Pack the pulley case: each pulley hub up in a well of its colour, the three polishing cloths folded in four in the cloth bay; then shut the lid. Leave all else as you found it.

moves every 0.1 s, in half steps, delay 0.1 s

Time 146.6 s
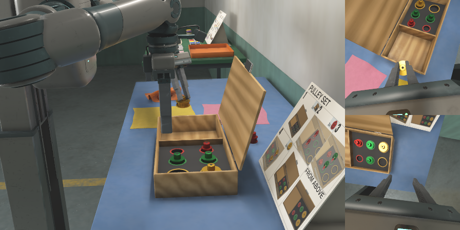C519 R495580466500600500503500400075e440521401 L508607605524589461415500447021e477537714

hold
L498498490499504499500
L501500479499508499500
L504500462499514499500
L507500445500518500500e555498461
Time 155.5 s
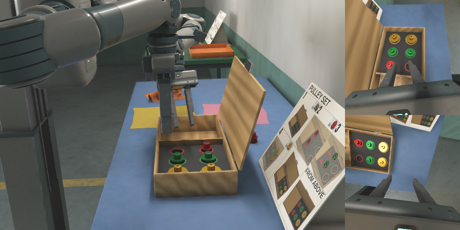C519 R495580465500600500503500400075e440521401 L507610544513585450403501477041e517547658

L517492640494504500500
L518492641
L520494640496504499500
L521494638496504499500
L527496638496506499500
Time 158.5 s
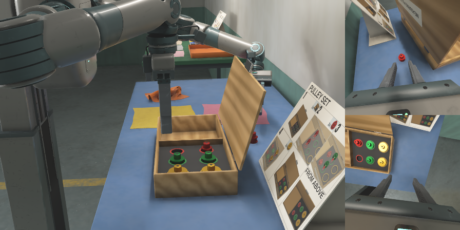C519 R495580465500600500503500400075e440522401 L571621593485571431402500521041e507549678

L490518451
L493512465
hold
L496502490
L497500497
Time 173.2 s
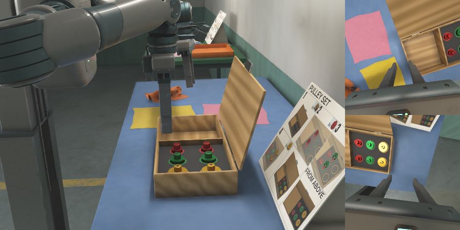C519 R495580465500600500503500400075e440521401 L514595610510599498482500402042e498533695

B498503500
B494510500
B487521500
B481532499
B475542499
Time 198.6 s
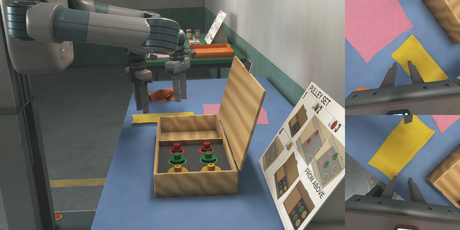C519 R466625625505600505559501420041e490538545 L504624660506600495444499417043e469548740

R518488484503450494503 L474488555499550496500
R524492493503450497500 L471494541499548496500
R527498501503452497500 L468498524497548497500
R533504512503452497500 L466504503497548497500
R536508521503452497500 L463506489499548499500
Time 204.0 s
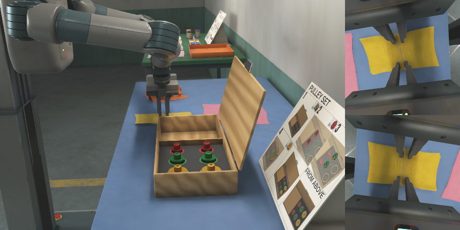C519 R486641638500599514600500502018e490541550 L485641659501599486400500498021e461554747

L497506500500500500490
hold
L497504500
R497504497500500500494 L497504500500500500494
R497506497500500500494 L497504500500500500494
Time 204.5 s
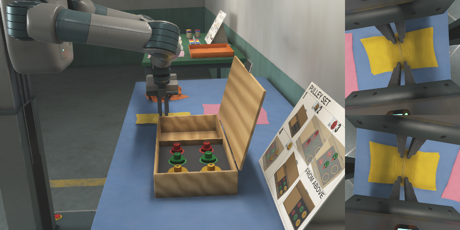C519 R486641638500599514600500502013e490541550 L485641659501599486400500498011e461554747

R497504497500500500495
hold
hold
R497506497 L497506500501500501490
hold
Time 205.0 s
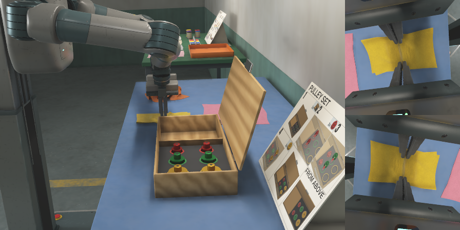C519 R486641638500599514600500503002e490541550 L485640659501599486400501498005e461554748

hold
R497504497 L496504501
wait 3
R496500499 L494500500
R496494499 L494494500
R496484499 L494486500
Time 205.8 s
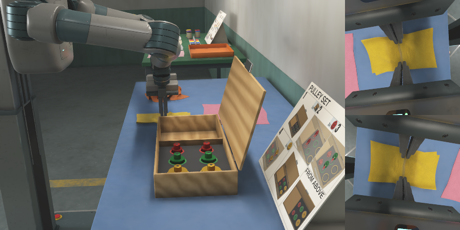C519 R486641638500599514600500503002e490541550 L485640659501599486400501498004e461554748

R496472499 L494476500
R496460499 L494464500500500500500
R494454497 L493456499
R494452497 L493452499
R494452497 L493452499
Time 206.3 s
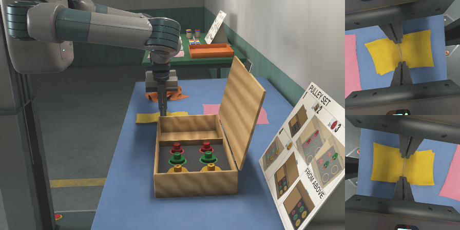C519 R486636638500599514600500502002e491538549 L484635659501599486400500498003e461552748

R494458497 L496456499
R494462497 L496462499
R496472499 L496472499
R496480499 L496480499
hold
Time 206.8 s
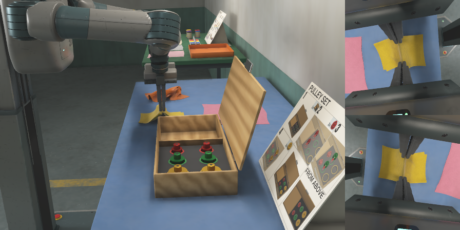C519 R485628638500599514600500502002e491533548 L484628659501599486400500498003e461547749

hold
hold
hold
R497492497 L499492499
R497486497 L496486499
R494476497 L496476499
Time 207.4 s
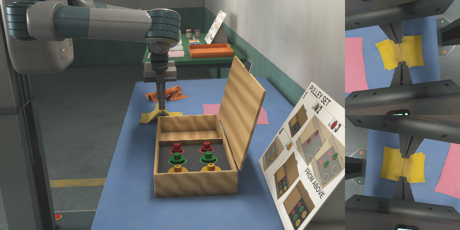C519 R485627638500599514600500502002e491532548 L484626659501599486400500498003e462547750

R493468499 L493468499
R491458497 L491458497
R491450497 L490450499
R489440497 L489440497
R487432499 L487432499e506458503
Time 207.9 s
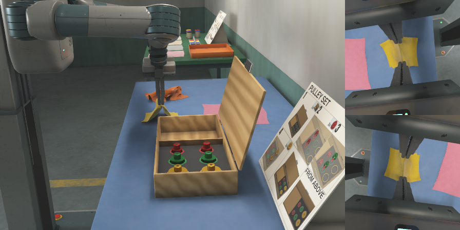C519 R484620637500599514600500502002e491528547 L483620659501599486400501498003e462544750

R487426499 L486426497
R487424499 L487424499
R486424497 L487424499
R486424497 L487424499
R486424497e494446497 L486422497
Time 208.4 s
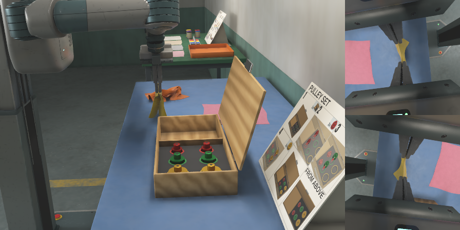C519 R482607638500599514600500502002e491519546 L481606659501599486400501498003e462535751

R486424497 L486424497
R487432499 L487430499
R489440497 L487438499
R490450499 L489450497
R491460497 L491460497
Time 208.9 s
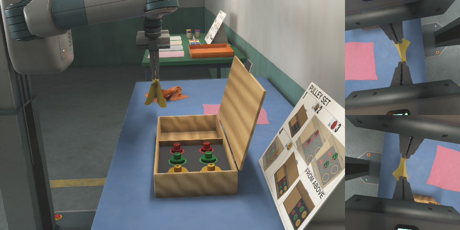C519 R479592637500599514600500502002e490508546 L478591659501599486400501498003e463526752

R493468499 L493470499
R494478497 L496478499
R496486499
L497492497
hold
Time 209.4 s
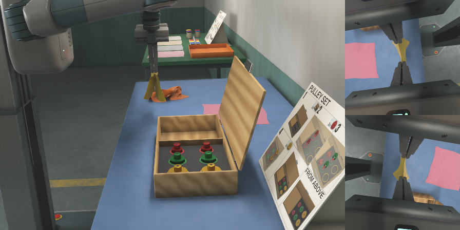C519 R479587638500599514600500502002e489505545 L477586659501599486400500498003e463524752

hold
hold
hold
hold
hold
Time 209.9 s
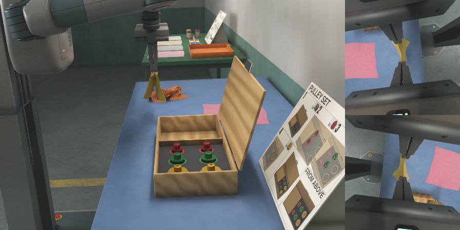C519 R479587638500599514600500502002e489505545 L477586659501599486400500498003e463524752

hold
hold
hold
hold
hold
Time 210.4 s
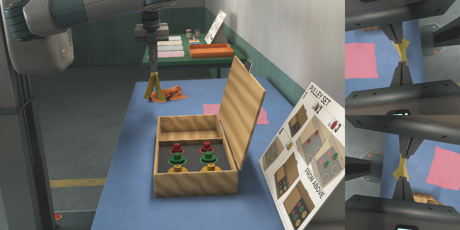C519 R479587638500599514600500502002e489505545 L477586659501599486400500498003e463524752

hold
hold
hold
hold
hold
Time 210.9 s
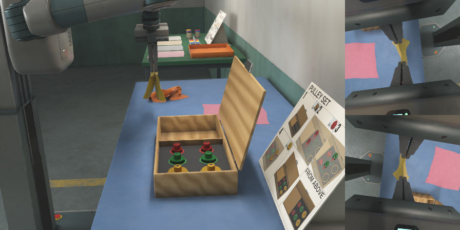C519 R479587638500599514600500502002e489505545 L477586659501599486400500498003e463524752

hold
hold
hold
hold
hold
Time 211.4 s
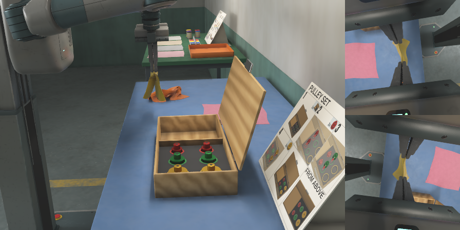C519 R479587638500599514600500502002e489505545 L477586659501599486400500498003e463524752

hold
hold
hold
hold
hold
B502495500
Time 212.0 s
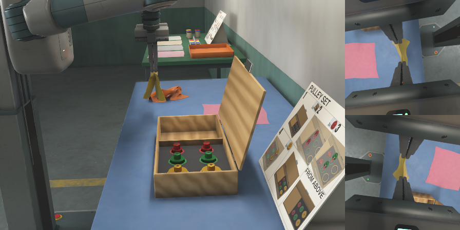C519 R479587638500599514600500502002e489505545 L477586659501599486400500498003e463524752

B507487500
B512476500
B517466500
B521457500
B525451500
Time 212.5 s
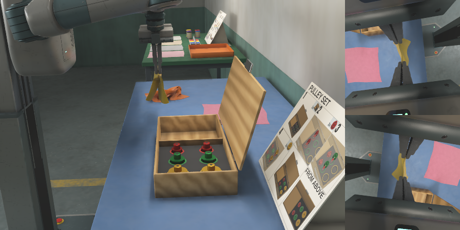C519 R485587626500599514600500502002e494505536 L483586648501599486400500498003e468524742

B527446500
B529442501
R497498500 B529440501
B529441500
B528443500
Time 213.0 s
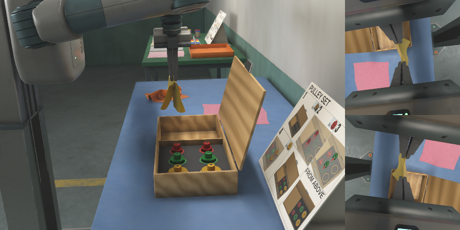C519 R500587596500599514600500503002e509505507 L499586618501599486400500498003e483524713

B527447500
B523453500
L497498503 B519461500
B515469500
B511479500
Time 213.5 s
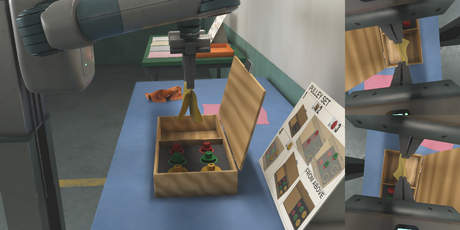C519 R514587570499599514600500503002e523505480 L512586592500599486400500498003e496524687

B506489500
hold
hold
hold
hold
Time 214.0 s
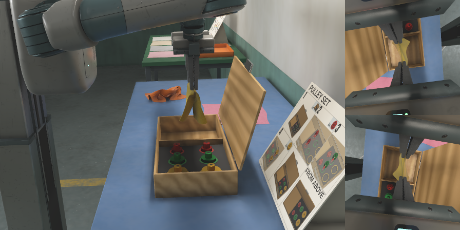C519 R515587567500599514600500503002e526505475 L514586589501599486400500498003e500524681

hold
hold
hold
hold
hold
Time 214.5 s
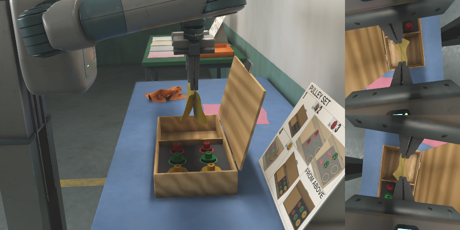C519 R516587567500599514600500503002e526505475 L515586588501599486400500498003e500524681

hold
R503500497500500497500 L501500499500500497500
R506502497 L506502497501500496500
R508506497501500493500 L508506497501500493500
R513508498501500490500 L514508497501500490500
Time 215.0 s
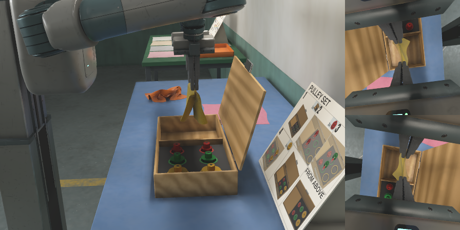C519 R516587567500599514600499503002e526505475 L515587589502599486400502498003e499524681

R517512497500500486500 L517510497500500486500
R521512498500500483500 L523512497500500483500
R527516498500500480500 L528516497500500480500
R531518497501500476500 L533518498500500477500
R534520497500500475500 L535520498500500475500
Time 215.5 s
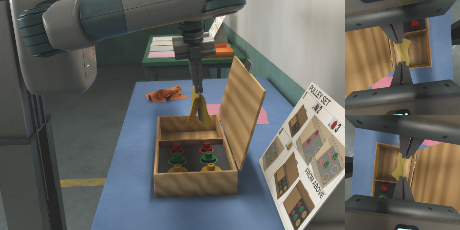C519 R521590567510598514599489503002e526505476 L520589588512598486401511498003e500526681

R534522497501500473500 L535522498500500475500
R533526498500500475500 L535526498500500475500
R530530498501500476500 L533530498501500476500
R527540498501500482500 L528540497501500479500
R524546498501500484500 L524546498501500484500
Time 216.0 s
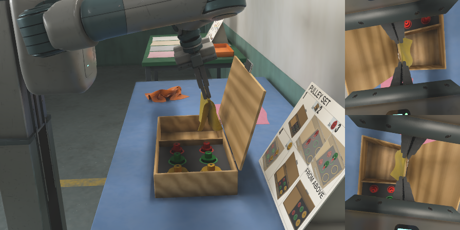C519 R527595567527595514596473503002e527507478 L527595589527595486404527498003e499530682

R518550498 L520548497500500489500
R516546498500500492500 L516548498
R510542498 L510542498500500494500
R507534499500500494500 L507534499500500494500
R503526497 L503524497
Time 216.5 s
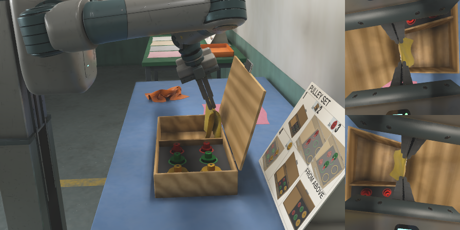C519 R531604567532594514594467503002e528513479 L531604588533593486406533498003e498537681

R501518499 L501516499
L501508499
hold
hold
hold
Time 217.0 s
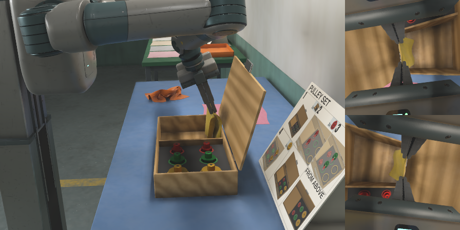C519 R532608567533593514594466503002e528516480 L531607589535593486406535498003e498540681

L497498497
hold
hold
hold
hold
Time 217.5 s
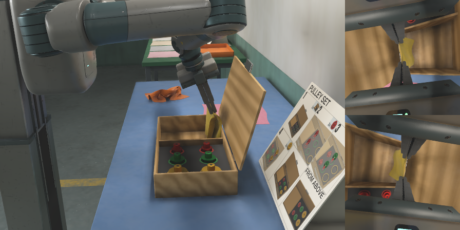C519 R532608567533593514594466503002e528516480 L531607588535593486406535498003e498540681

hold
L499498496
hold
hold
hold
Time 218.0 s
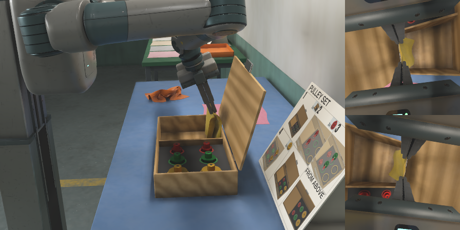C519 R532608567533593514594466503002e528516480 L531607588535593486406535498003e498540681

hold
R497502497 L496502499
R494506497 L493506499
R490512496 L490512499
R486516497 L487516499
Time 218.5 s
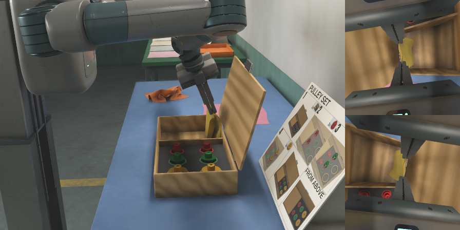C519 R532608567533593514594466503002e528516480 L531608588534593486406534498003e498540681

R480520497 L480518497
R472522497500500503500 L472520497500500503500
R463522498500500506500 L463520498500500506500e499508499
R455520498500500508500 L455520498500500508500
R449520498502500510500 L449522498502500510500
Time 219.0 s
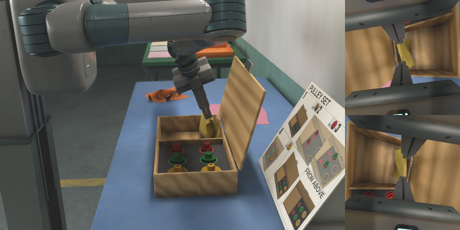C519 R527613567532594514595467503002e529520481 L527612588533593486406533497003e497543681

R448522496500500511500 L446522498500500511500
R448526496500500511500 L448526496500500511500
R452528498500500511500 L450528496500500511500
R452532498499500513500 L452532498502500513500
R452534498500500514500 L453534496500500514500
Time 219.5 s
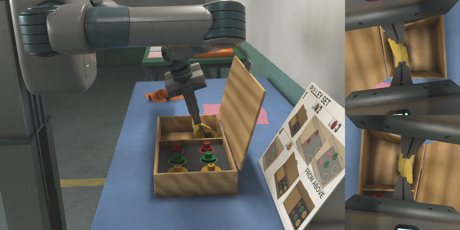C519 R517618567525596514597475503002e529524482 L517617588526596486403526497003e497546681

R453534496500500514500 L455534498500500514500
R455534498500500514500 L455534498500500514500
R455536498500500514500 L455534498500500514500
R453536499500500514500 L455534498499500513500
R455536498500500514500 L455534498499500513500
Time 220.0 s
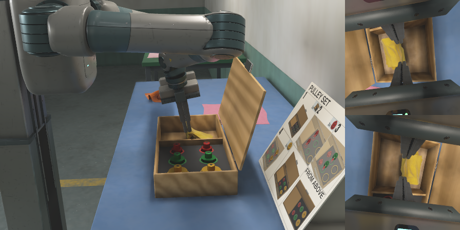C519 R509625566516598514599484503002e529531483 L508624588517598486401517497003e496550681

R453534496500500511500 L452536498499500513500
R455534498500500511500 L452534498500500514500
R453534496500500511500 L453534496500500514500
R458530498500500514500 L459530496502500513500
R463526498500500514500 L463526498500500511500
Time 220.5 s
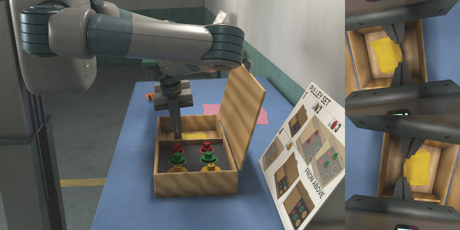C519 R500632566508599514600492503002e528538484 L500631588508599486400508497003e494555681

R469522497500500511500 L469522497500500511500
R475516497500500508500 L473516499
R479512499500500506500 L479512499501500507500
R484508499500500506500 L484508499500500506500
hold
